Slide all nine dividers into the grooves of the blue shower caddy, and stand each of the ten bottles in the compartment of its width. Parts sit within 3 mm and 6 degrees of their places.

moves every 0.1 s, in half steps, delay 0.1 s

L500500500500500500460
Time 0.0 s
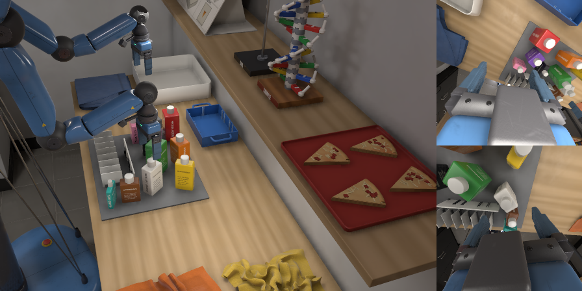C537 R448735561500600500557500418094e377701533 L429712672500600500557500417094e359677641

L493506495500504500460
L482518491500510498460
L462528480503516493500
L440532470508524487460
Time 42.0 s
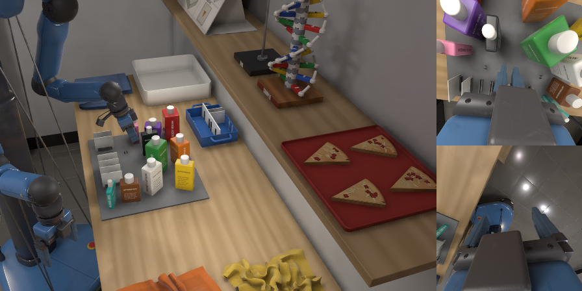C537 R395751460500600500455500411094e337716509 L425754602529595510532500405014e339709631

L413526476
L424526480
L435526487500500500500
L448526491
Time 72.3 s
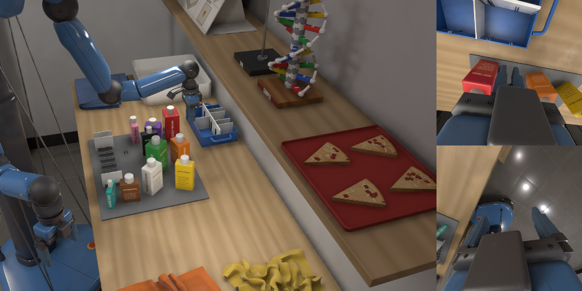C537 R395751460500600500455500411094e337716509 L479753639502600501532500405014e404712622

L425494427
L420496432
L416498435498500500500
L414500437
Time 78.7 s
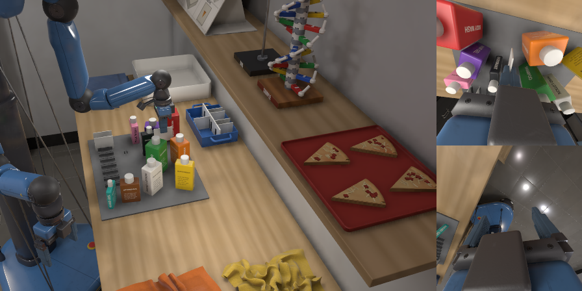C537 R395751460500600500455500411094e337716509 L457753618500600500532500405002e380717615

L585490561
L578492568
L573494573
L566496580
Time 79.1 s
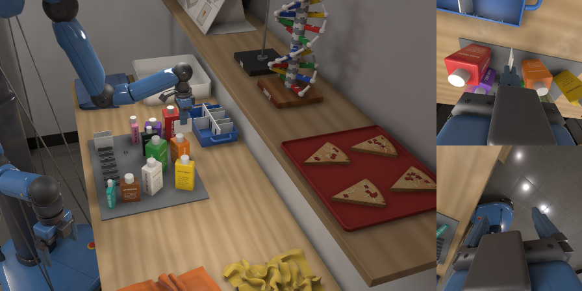C537 R395751460500600500455500411094e337716509 L476751632500600500532500405002e400714619

L557500586
L547504585
L540506579
L531506564
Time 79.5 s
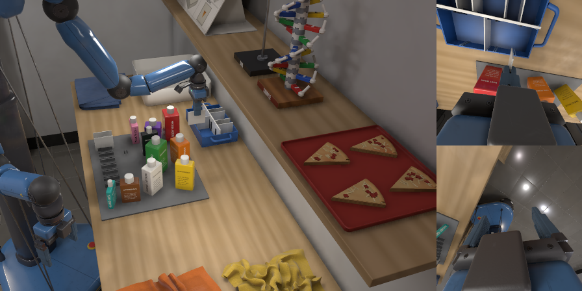C537 R395751460500600500455500411094e337716509 L489751650500600500532500405002e414707627

L522506549
L514504532500498500500
L507500517
L501500506
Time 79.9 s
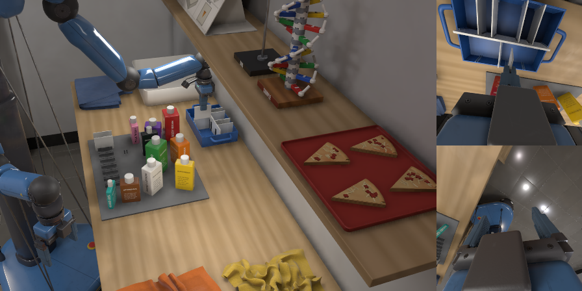C537 R395751460500600500455500411094e337716509 L494753662500600499533500406002e420703633

hold
hold
hold
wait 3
L500508500
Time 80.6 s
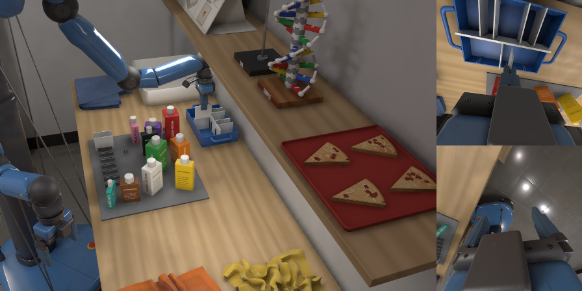C537 R395751460500600500455500411094e337716509 L494753662500600500533500406002e420702633

L502516500
L504522501
L504522501
L502520502
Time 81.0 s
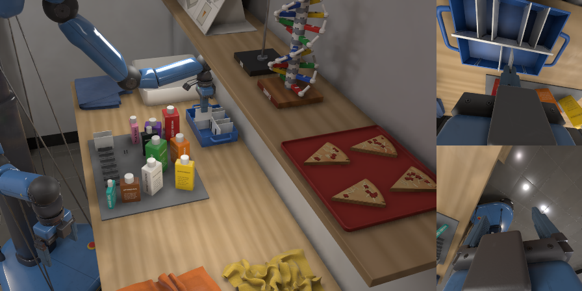C537 R395751460500600500455500411094e337716509 L495757662500600500533500406002e421702633

L500518502
L500518500
L500518500
L500524500
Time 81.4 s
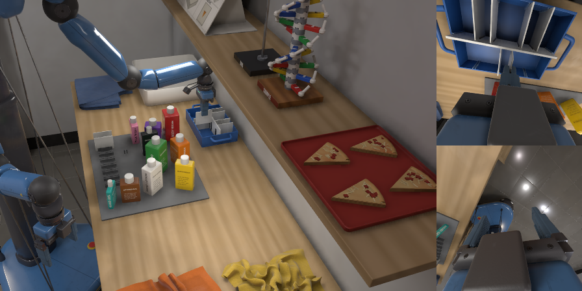C537 R395751460500600500455500411094e337716509 L495761663500600500533500406002e421702634

L498532500
L498538500
L498538498
L500530500
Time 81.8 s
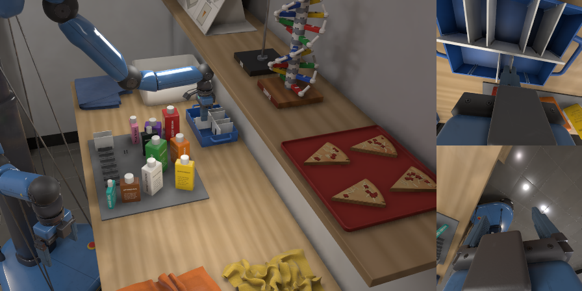C537 R395751460500600500455500411094e337716509 L495768663499600499533500406002e421702634

L500520500500500500512
hold
hold
hold
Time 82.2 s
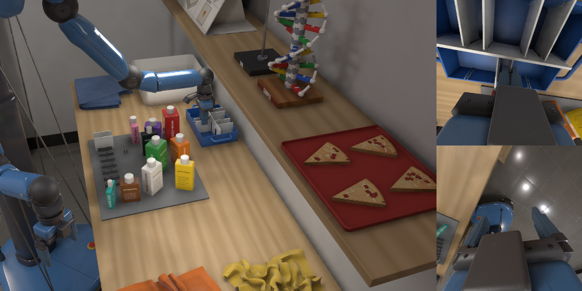C537 R395751460500600500455500411094e337716509 L495772662500600500533500406014e422701634

hold
L500500500
hold
hold
L500484500
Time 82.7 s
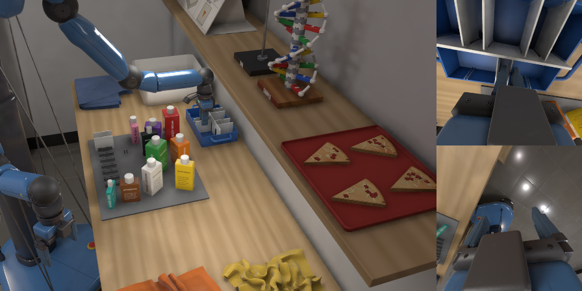C537 R395751460500600500455500411094e337716509 L495772662500600499533500406014e422701634

L500468500
L497464496502502498500
L492466491502506498500
L479466471501512496500
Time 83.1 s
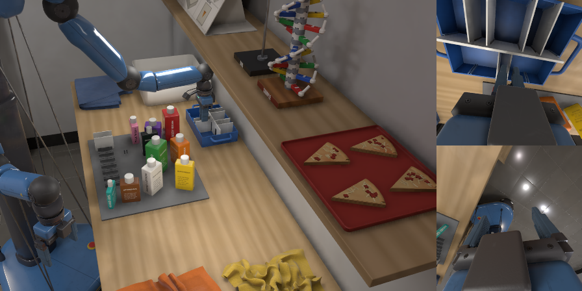C537 R395751460500600500455500411094e337716509 L495766662501600500532500405014e420702633

L463464451501518494500
L450462433503522491500
L443462424503524491500
L438464419501522492500
